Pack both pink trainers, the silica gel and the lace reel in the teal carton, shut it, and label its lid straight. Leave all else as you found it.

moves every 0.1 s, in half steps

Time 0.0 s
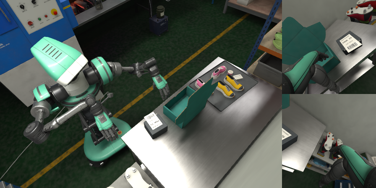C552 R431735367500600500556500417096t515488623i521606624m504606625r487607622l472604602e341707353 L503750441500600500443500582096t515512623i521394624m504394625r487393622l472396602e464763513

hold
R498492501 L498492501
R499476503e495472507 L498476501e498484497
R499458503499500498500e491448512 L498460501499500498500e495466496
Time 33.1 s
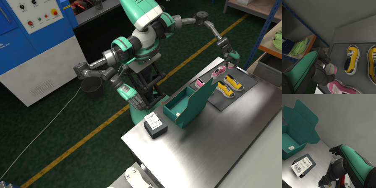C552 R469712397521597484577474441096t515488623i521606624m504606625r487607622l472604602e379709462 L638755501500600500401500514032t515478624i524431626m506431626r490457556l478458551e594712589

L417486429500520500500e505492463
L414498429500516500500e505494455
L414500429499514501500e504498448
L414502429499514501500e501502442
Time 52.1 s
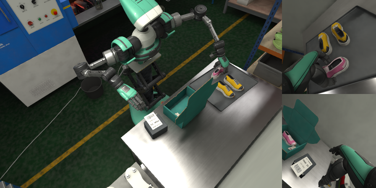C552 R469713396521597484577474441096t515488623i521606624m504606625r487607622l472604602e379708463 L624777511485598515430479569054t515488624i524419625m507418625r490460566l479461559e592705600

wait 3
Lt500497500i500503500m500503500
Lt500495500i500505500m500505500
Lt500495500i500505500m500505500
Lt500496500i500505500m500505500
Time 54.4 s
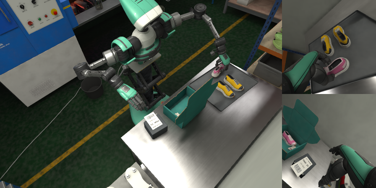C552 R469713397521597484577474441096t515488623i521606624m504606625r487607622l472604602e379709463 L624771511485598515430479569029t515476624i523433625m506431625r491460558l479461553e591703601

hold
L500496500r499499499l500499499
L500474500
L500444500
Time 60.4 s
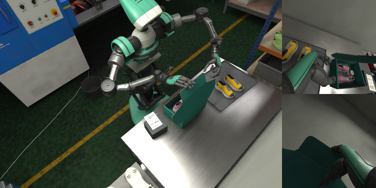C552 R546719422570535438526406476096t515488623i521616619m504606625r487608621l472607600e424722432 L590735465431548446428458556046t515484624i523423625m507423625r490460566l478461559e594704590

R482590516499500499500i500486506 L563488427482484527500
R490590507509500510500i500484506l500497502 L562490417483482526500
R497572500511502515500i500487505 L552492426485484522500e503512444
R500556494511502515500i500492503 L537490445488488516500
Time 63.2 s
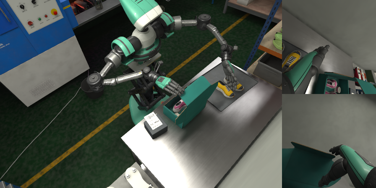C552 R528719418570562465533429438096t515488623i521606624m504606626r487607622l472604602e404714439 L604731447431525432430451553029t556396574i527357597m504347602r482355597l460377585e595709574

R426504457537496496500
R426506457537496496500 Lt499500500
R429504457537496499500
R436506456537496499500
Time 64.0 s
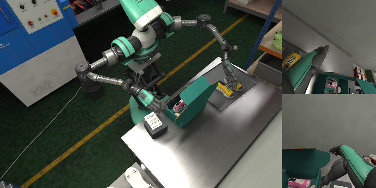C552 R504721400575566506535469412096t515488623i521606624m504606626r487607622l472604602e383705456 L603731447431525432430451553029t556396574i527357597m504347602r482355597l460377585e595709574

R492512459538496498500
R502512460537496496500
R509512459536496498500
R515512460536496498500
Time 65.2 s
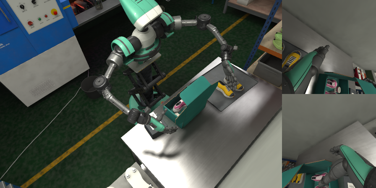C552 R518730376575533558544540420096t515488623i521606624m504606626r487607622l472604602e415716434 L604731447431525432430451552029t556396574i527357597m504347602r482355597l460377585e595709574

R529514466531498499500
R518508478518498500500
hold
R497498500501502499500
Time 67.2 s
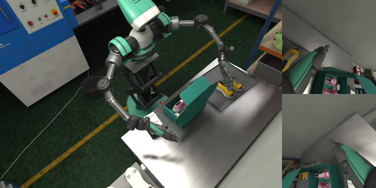C552 R513731373575525562545549426028t556604575i526640602m504654602r482645597l461620588e419717432 L596731447431525432431451553029t556396574i527357597m504347602r482355597l460377585e589709575

B479480499
B486487499
hold
hold
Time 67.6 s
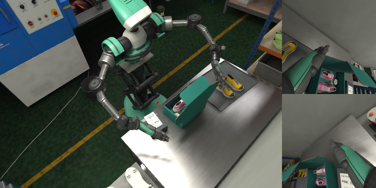C552 R504731374575524561545549425028t556604575i526640602m504654602r482645597l461620588e409717433 L587730448431526432430451553029t556396574i527357597m504347602r482355597l460377585e580709575

hold
hold
hold
hold
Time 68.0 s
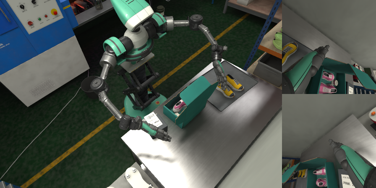C552 R505731374575525561545549425028t556604575i526640602m504654602r482645597l461620588e410717433 L588731448431525433431451553029t556396574i527357597m504347602r482355597l460377585e580709575

hold
hold
hold
hold
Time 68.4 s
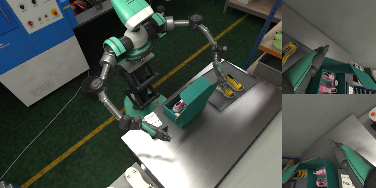C552 R506731374575525561545549425028t556604575i526640602m504654602r482645597l461620588e410717433 L588731448431525433431451553029t556396574i527357597m504347602r482355597l460377585e580709575

R528498504 L504498483
R559498508 L510498464
R590500513 L518502448
R607502513 L524504440
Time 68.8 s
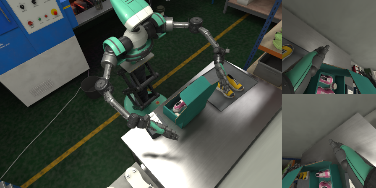C552 R519731376575525562545549426028t556604575i526640602m504654602r482645597l461620588e418717432 L591731439430526433431451553029t556396574i527357597m504347602r482355597l460377585e580710567

R613502514 L524502437
R608498518 L518500440
R588498534 L494500449
R563498548e510496502 L469498463499496501500
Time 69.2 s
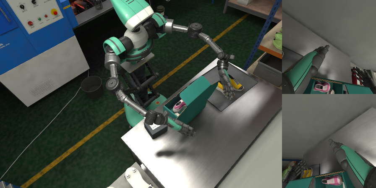C552 R541731381575525562545549426028t556604575i526640602m504654602r482645597l461620588e435717432 L592731427430525433431451553029t556396574i527357597m504347602r482355597l460377585e575712552

R520500558500506500500 L453496496499492499500e509478522
R484498560500512500500 L442496526499488499500
R472500564500518500500 L437498535500482500500
R480498567500522500500 L434498525500478500500
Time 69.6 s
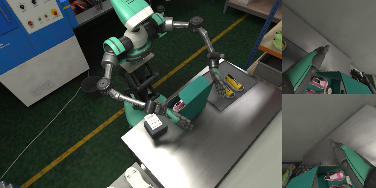C552 R539731393581525553537549421028t556604575i526640602m504654602r482645597l461620588e420716431 L581731431439526425425452545029t556396574i527357597m504347602r482355597l460377585e578705561

R497498559500522500500 L439498507499478501500
R508502544500522500500 L455502498500480503500
R514502533501520499500 L462504491501482501500
R517502531501520499500 L464504487501480501500
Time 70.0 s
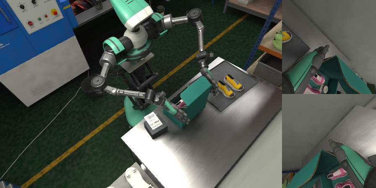C552 R540731402588525540525549416028t556604575i526640602m504654602r482645597l461620588e412712432 L572731431450525417419451533029t556396574i527357597m504347602r482355597l460377585e576690561

R525502537500524500500 L460502477500476500500
R535502541497526500500e519484497 L456500470497474497500e502548466
R535502538493524495500 L458502468495478494500e502564463
R527504535491518490500 L460506477490484492500e504584475
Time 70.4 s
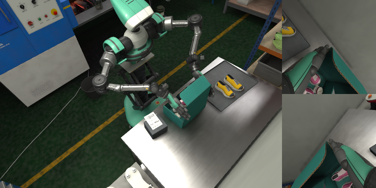C552 R546732409594525523510546412027t555605573i526640601m504654602r482645597l461622587e414710432 L565732426466525409413454520028t556395572i527357597m504347602r482355597l460377585e576698556

R507510537484508482500 L459510497481492485500t499501502e506616495
R492514542476500476500i500503497l499502498e477560507 L457516512473500479500t499501503e502636517
R487520545473496473500i500502497l499502497e471584516 L457522521470504476500t499503506e492638524
R484522545473494473500t501498503i500502497e471588521 L456524523473504476500t499503507r500502502e480624526
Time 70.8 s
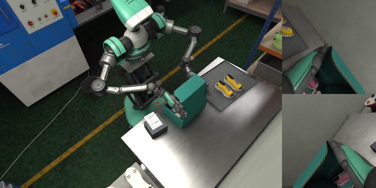C552 R542735415598513517512528405027t555606571i526643598m504654602r483645597l461623586e409721434 L560735431473513405407472523027t556394569i527357597m504347602r483354596l460377585e577723560

R479526546480492483500i500502497l499501497e471570524 L456526526482504481500r499503503e479598527
R475528544486492497500t501497504i500502497r500499501e469548523 L458530531495508486500t499504508e482570527
R474530537484488512500t500496506i500502496l499502496e470518514 L465532532509512483500t499504508r499502503e490538531
R472532528479484522500i499502496r499498502e470492509 L473534533519516480500t499504508e500512533
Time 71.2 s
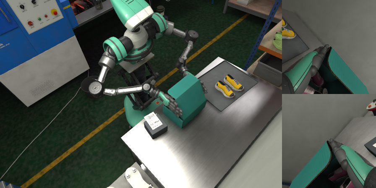C552 R534741421597516520517516403028t554606571i527643598m504654602r483645597l460622586e401731438 L554741439470515406405484527028t556395572i527357597m504347602r482356598l460377585e574738568

R471532521478480526500i499502496l500502497 L479534530525520474500t498504508r500501501e506496530
R472534517476480530500t503496506l500502498 L483536529527520473500t498504508r500500499e510482526
R474532516476480530500t503495507i501502498r500501500 L485536528527520473500t500504507
R474532513474482531500t502495507 L487536528527520473500t500504506r500499499
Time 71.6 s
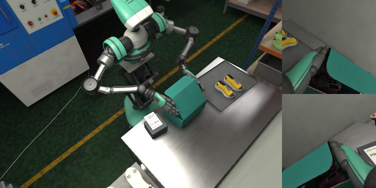C552 R526748424589537527527505404029t553605574i527644597m504654602r482645597l460624585e394724440 L552748447465537414407496537029t553395575i527357597m504347602r482356598l460377585e576735575

R474534510473482530500t503495506i501502497l500502498 L489536526528520472500
R476534506473480530500r500500499 L493536525528520472500
R477534505473480530500i500499500r500501498 L496536525528520472500t505506505
R477534505473480530500i500498502r500500499 L497536524527520470500t507505504
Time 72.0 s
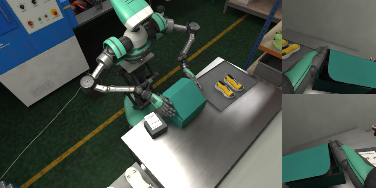C552 R519756425577558527538494408030t552604576i527644596m504654602r482646596l460624584e389719441 L552756454465558427412506547029t550396576i527357597m504347602r482355598l460377585e578729580

R477536505473480530500t506496503 L497536524527520470500t506505503
R477538505475480529500r500499501l499501499 L496540525525518471500e506474503
R480544508479484525500t508496502 L493544522521514478500t508504502
R484542509486490518500t508495502 L492544518516510485500
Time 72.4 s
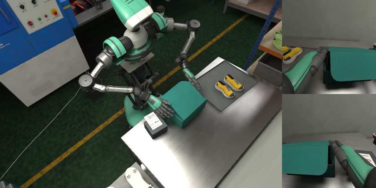C552 R513764425564573525548487413030t553604576i527643597m504654602r482645597l460625583e387717442 L552764460469573439419513557029t551396577i527357597m504347602r482355598l460377585e579725582

R491530508t508496501 L492530510
R500512503495496507500l500499501 Lt510504500
R503504500t507497500 L497504500503504497500t509504499
Rt507497499 Lt509503499
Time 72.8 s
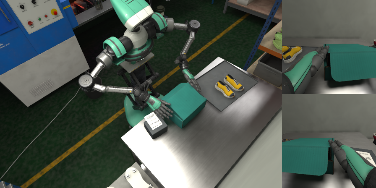C552 R512767426561575525550487414031t556603576i527643597m504654602r482645597l460624584e387717442 L552767462469575441420513558030t554397576i527357597m504347602r482355598l460377585e578725583

Rt506498499l500499501 L497502497503502497500t507503499
Rt506497500 Lt510503499
Rt504498500 Lt507503499
Rt502499500 Lt507502499
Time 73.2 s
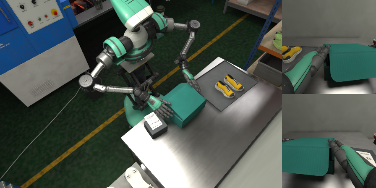C552 R512767426561575525550488415032t559602575i527643597m504654602r482645597l460623585e387718442 L552767461469575442420513559032t561399574i527357597m504347602r482355598l460377585e578725582

R498488491499500501500t504499499 L508488500501500499500
R495468480500502497500t500500499 L520468504499498501500t502501500
R485446465502504496500t498501500 L535446512497498503500t494498501
R470432455504504496500t495502500 L548430523496498504500t492496501
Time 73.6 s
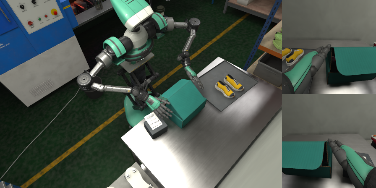C552 R510758421563574525549488414031t559602574i527643597m504654602r482645597l460623585e385715443 L557758463468574441419512558032t562399574i527357597m504347602r482355598l460377585e579722585

R460422447504502496500t496502500 L555420534494496505500
R454418447504502496500 L558418539494496505500t495498500
R458426451506504495500t498501500 L553426538497496506500
R466440460 L544440530497498506500
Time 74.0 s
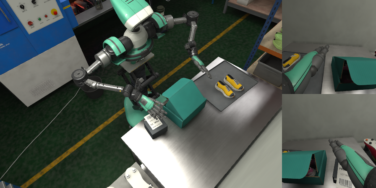C552 R501742410566570526546489412030t556604574i527643597m504654602r482645597l460623585e378710448 L568742471467570437417511555029t555396574i527357597m504347602r482355598l460377585e577715598

R480462475503502497500 L527464518497498503500
R492486491 L511484506
L503498500
hold
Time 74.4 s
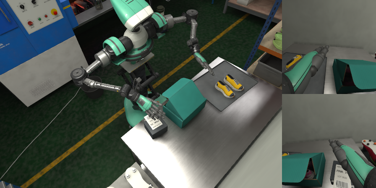C552 R499739408567569526546490412030t555604575i527643597m504654602r482645597l460623585e377710449 L571739472467569436417511554029t555396574i527357597m504347602r482355598l460377585e577713601

R500500500
hold
Rt501500500
Rt514488507i498494507m500496504r500499501
Rt523461524i497486514m500486512r501492508l502498502
Rt509432541i495471523m500471519r503482516l504495506
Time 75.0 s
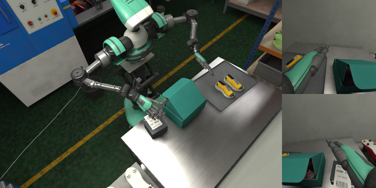C552 R499739408567569526546490412036t569592582i525637604m504648607r483643599l460622586e377710449 L571739472467569436417511554029t555396574i527357597m504347602r482355598l460377585e577713601

Rt471412544i496470520m500462518r504476518l508489512
Rt441419527r504476514l509486514
Rt452450509i499488505m500483504l507490509
Rt471475498i499496502m500492501r501487505l503496503
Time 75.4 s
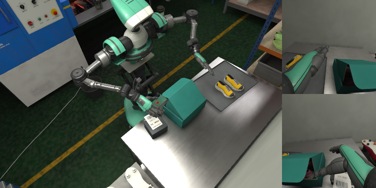C552 R499739408567569526546490412096t527497626i522607624m504611625r487615619l470608599e377710449 L571739472467569436417511554029t555396574i527357597m504347602r482355598l460377585e577713601

Rt488490497l502498502
Rl501497502 Li499505506
Rl502497502 Li498504505
Li497504505
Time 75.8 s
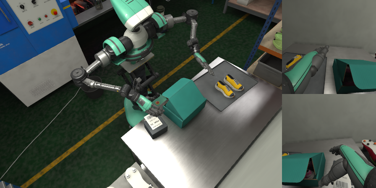C552 R499739408567569526546490412096t515488623i521606624m504607625r488607621l471605601e377710449 L570739472467569436417511555028t555396574i526360601m504347602r482355598l460377585e577713601

Li497504504
Li498504504
Li499504504
Li500504504
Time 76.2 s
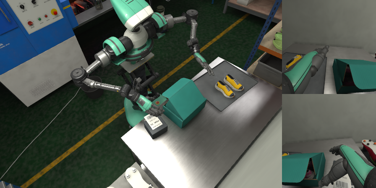C552 R499739408567569526546490412096t515487623i521606624m504607625r488607621l472605602e377710449 L571739472467569436417511555025t555396574i523364606m504347602r482355598l460377585e577713601

Li500505504
Li500507506
Li499507505
hold
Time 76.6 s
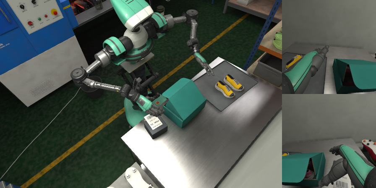C552 R499739408567569526546490412096t515487623i521606624m504607625r488607621l472605602e377710449 L571739472467569436417511554022t555396574i523372612m504347602r482355598l460377585e577713601

Li499506504
Li500505504
Li500505504
Li500506504
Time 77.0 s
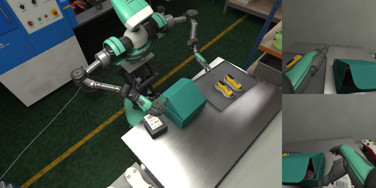C552 R499739408567569526546490412096t515487623i521606624m504607625r488607621l472605602e377710449 L571739472467569436417511554018t555396574i522378617m504347602r482355598l460377585e577713601

Li499509505
Li499508504
Li499510504
Li500508503
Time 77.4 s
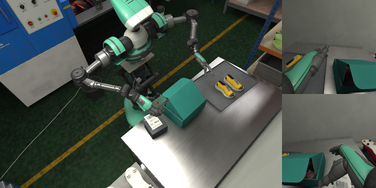C552 R499739408567569526546490412096t515487623i521606624m504607625r488607621l472605602e377710449 L571739472467569436417511554013t555396574i521389622m504347602r482355598l460377585e577713601

hold
Li500505502
hold
Li500502501
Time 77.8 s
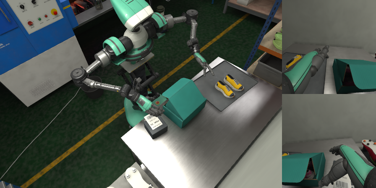C552 R499739408567569526546490412096t515487623i521606624m504607625r488607621l472605602e377710449 L571739472467569436417511554010t555396574i521396625m504347602r482355598l460377585e577713601

Li500499500
R503494506494502500500t500511501i500490501m500494500r500494500l500496503 L509506489500504503500i500497499
R506482516482504501500t500516501i500485501m500488500r500488500l500491505 L524522470501514510500e508498473
R512472525472506502500t500516501i500485501m500488500r500488500 L538536452502522514500
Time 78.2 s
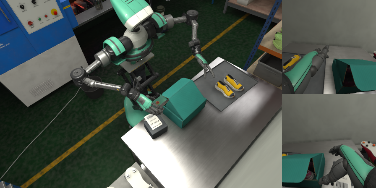C552 R500737410567571521544484412087t515497624i521596625m504601625r488601622l472601604e376710449 L572741469462569438419508558010t555396574i521395625m504347602r482355598l460377585e577713599

R517468531467508500500t500513500i500488500m500488500r500488500l500491504 L550542439502526517500
R521464535463508498500t500507500i500489500m500488500r500488500l500490503 L558548430501526518500e511532420
R522468536462508500500t500506500i500495500m500488500r500488500l500490502 L562552425501528518500e505552401
R527470538462510500500t500505500i500496500m500495500r500495500l500493501 L548556421502528520500
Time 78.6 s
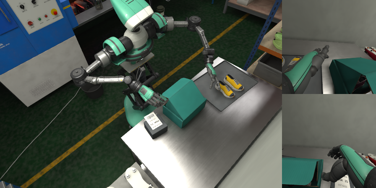C552 R504730416567574498539462416060t515509624i521583625m504585625r488585621l472587609e377710449 L583751456441563450433496574010t555396574i521395625m504347602r482355598l460377585e580719581

R534474537463510498500i500498500m500495500r500496500l500495500 L522560417499524517500
R542476537463508498500t500505500i500496500m499500500 L490562420498516513500
R552482539462508500500t500501500i500499500m500499500e569510454 L456558431498508507500
R559488547462510500500t500504500i500498500m500499500r500499500e589514449 L441546451
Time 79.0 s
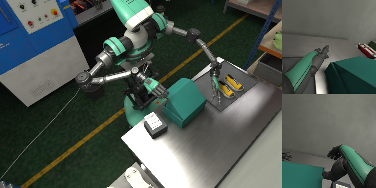C552 R513726423567570473534440428052t515514624i521580625m504582625r488582622l472582609e388712441 L582763439428556459445490583010t555396574i521395625m504347602r482355598l460377585e575730560

R562494560460510498500t500499500i500501500 L447530478
R566502572463508498500 L463512495
R567506580462508500500m500499500
R569508578462510500500e645532484
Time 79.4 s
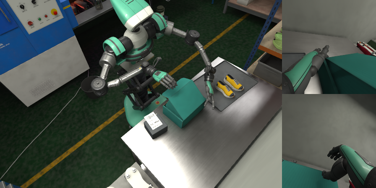C552 R527725437564558450529421446052t515514624i521580625m504581625r488581622l472582609e414719432 L574768437429556458444491583010t555396574i521395625m504347602r482355598l460377585e574731559

R572510576463510498500e646526500 L500498500
R569508570465510500500e637522513
R561508564469508501500e615516522
R546504547477504499500e583508522
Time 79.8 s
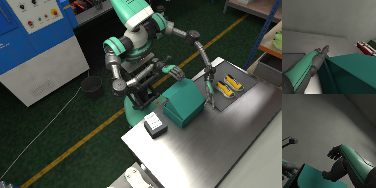C552 R541727451560543432526410466052t515513624i521581625m504580625r488581622l472582609e443724435 L574768436429556458444490583010t555396574i521395625m504347602r482355598l460377585e574731559

R522500524489502499500e538502512
R504500504
hold
hold
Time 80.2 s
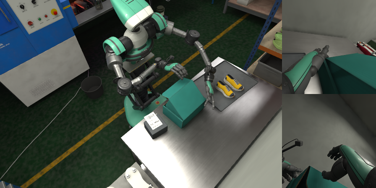C552 R544727454559539430525408470052t515513624i521581625m504580625r488581622l472582609e448724436 L574767436429556458444491583010t555396574i521395625m504347602r482355598l460377585e574731559

hold
R501520499
R503540497501498501500
R503552494506498503500
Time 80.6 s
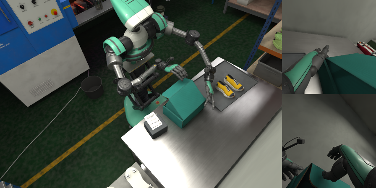C552 R544730454560539430526408470052t515513624i521581625m504580625r488581622l472582609e447726436 L574767437429556458444491583010t555396574i521395625m504347602r482355598l460377585e574731559

R505556493510496508500e493516501
R515552481515494513500e489504497 L500500500
R527544470520494519500
R530542467523492522500
